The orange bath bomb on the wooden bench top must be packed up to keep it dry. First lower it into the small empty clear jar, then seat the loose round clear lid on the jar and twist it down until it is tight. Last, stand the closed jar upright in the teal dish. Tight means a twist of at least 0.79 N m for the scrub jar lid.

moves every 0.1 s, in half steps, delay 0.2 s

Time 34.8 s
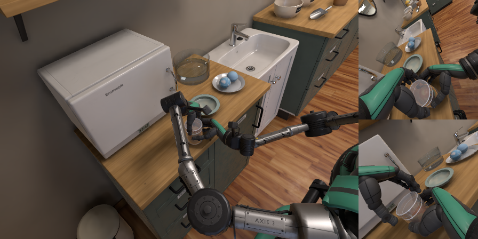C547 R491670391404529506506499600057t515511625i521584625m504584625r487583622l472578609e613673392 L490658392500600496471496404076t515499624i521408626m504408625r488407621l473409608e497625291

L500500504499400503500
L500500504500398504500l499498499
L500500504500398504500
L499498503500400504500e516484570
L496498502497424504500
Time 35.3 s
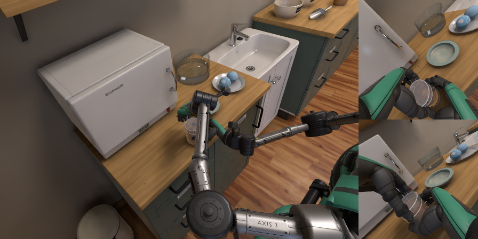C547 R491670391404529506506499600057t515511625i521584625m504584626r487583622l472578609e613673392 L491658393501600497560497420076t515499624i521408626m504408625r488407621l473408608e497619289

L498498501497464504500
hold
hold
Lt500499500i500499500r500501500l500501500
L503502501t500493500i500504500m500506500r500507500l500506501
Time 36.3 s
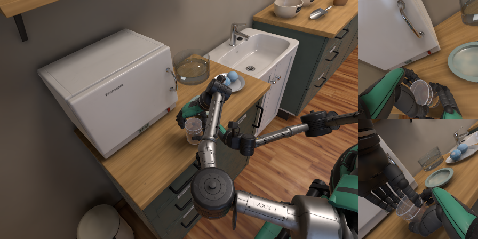C547 R491670391404529506506499600057t515511625i521584625m504584625r487583622l472578609e613673392 L490658393500600497592499462066t515494624i521413626m503413626r487418621l473421610e499618300

L502502495501586497500t502455489i499523498m500514498r500503500e486508438
L501500497500590496500r501507500
L499500498502590495500t502457488i499526496m501518497l500502500
L499500498502590495500i500526497r501507499
L499498498502590495500t501456488
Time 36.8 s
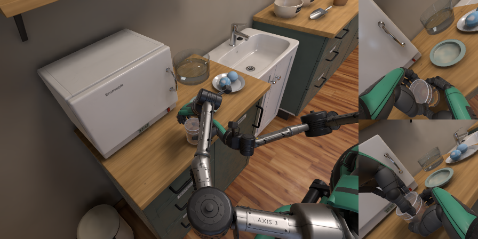C547 R491670391404529506507499600057t515511625i521584625m504584625r487583622l472578609e613673392 L491658392500600496554497416063t517490624i521412626m503411625r487416622l473414609e496619289

L499498498501590497500
L499498498501590497500
L499498498501588497500e510506548
L499498498503580496500
L500496500501572497500t496455487m502516498r501506500
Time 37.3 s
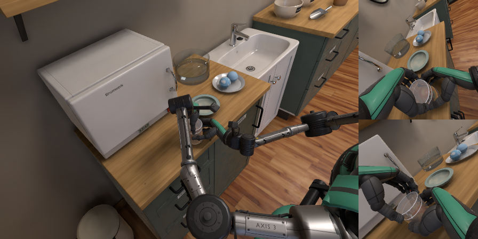C547 R491670391404529506507500600057t515511625i521584625m504584625r487583621l472578609e613673392 L491658392500600497474497403063t517491625i522413626m503412625r487418621l473417609e497625290

L502498499501570497500t491455487r501503500
L501496497501566497500t487455487i501526497r501498501
L503496496499544498500
L505496497500522500500t482456487
Lt480456487r501504499
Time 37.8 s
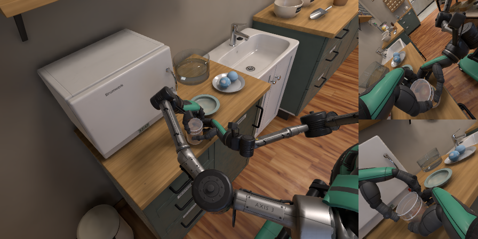C547 R491670391405529509509499600058t516510625i521583625m504583625r487581621l472578609e612673391 L490659392500600498422499437061t528489624i519412625m501414625r487421621l473417609e501624306

hold
Rt499535492i500481498m501489498r500496500
Rt499512499i500494500m500496500r500499500
Rt500499500i500501500m500501500r500501500l500501500
Ri500501500r500502500l500502500 Lt481455486m505516497
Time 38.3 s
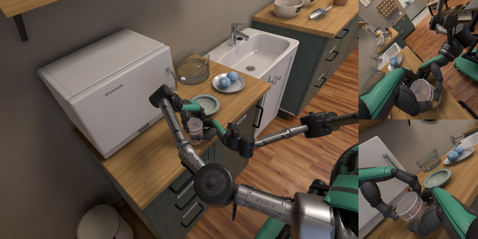C547 R492670391405529510510499599058t517510625i521583625m504583625r487581621l472578609e612673390 L490658392500600498419499442061t528489624i518412625m501414625r488420621l473417609e502624308

R500498500498492501500t499500500i500501500m500500501r500502500l500503500 Lt485455486i502525497r500506499
Rt499498500i500502500m500501500r500502500l500503500 Lt497454487i500520497m502516497r500507499
R499498498t499494499i500504500m500504500r500505500l500507500 Lt507454489i499517498
Rt499490499i500510500m501510500r501512500l501508499 Lt513455490r500508500
Rt498490500i500512500m501514500r501515500l501509498 Lt516455491
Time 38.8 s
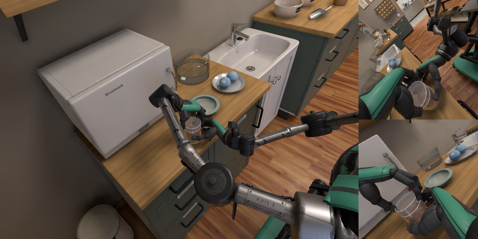C547 R491670391405529507508500600065t517508625i521588625m503587625r487584621l472582610e613673391 L490658391500600497417499445061t499491622i523418626m506412625r489414621l473417609e502624308

Rt499495500m501509500r500510500 Lt516454490
Rt499499500i500501500m500501500r500501500l500505499
Ri500496500m500496500r500496500l499504499 Lt512454488i497520497m499517497r499508499
Ri500495500m500496500
hold
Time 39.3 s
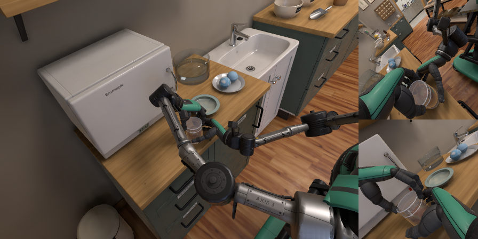C547 R491670391405529506506500600088t516497624i521601625m504600625r488600621l473593608e613673392 L491658391500600498416499445063t508491624i524416626m506412625r489415622l473417609e503624309

hold
Rt500501500l500501500
Rt500498500i500503500m500502500r500503501l500503499
R509496500t500496500i500504500m500503500r500504501l500503498 L500494500
R520494499m500503500r500503500 L500488500
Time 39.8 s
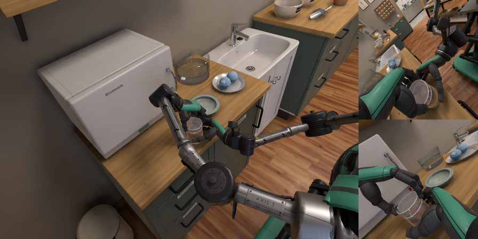C547 R491670391405529506506500600083t515498624i521595625m504596625r488596621l472596606e613673392 L490658391500600498416499445063t514491624i522414626m504412625r487417621l473417609e503624309

R533490500 L500482500t505454488i498523497r500507500
R545486501l500501500 L503476501500498500500
R550484503 L504470505500492500500
R551484504502502499500e533504522 L505470511500484500500
R548486508503504496500 L506472517500476500500e496486491
